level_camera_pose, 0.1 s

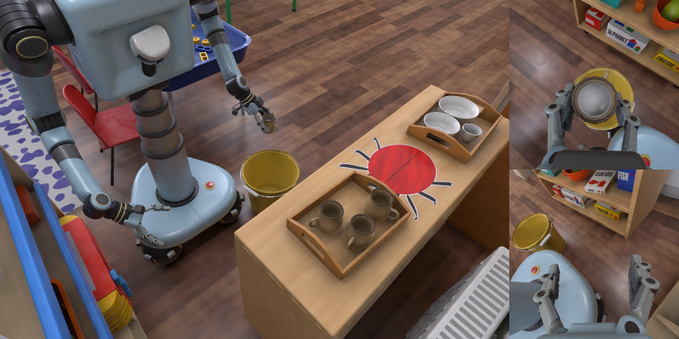R -320 944 575, 75 66 7, -9 20 -97, 104. L 50 914 1062, 59 79 -16, -28 1 -96, 62. Camera 1416, -1 75 66, 100 1 0
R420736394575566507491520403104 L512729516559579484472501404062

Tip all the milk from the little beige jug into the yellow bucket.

R420741394 L513734516559579484472501404048
